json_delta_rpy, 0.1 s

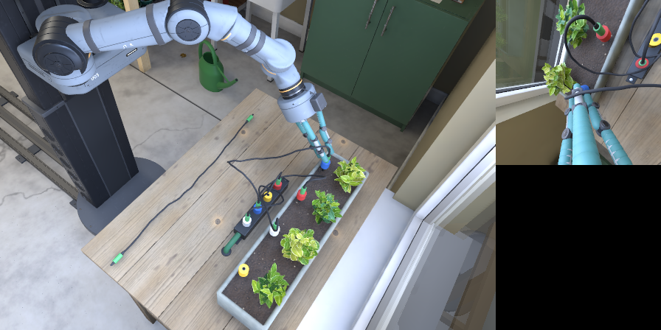R 741 238 148, 64 0 -77, -38 -87 -32, 23. Base. Camera 907 -414 973, -31 48 -82, 80 60 5

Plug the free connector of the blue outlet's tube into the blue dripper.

{"arm": {"position": {"x": -1.4, "y": -0.1, "z": 1.7}, "grip": 0.23}}
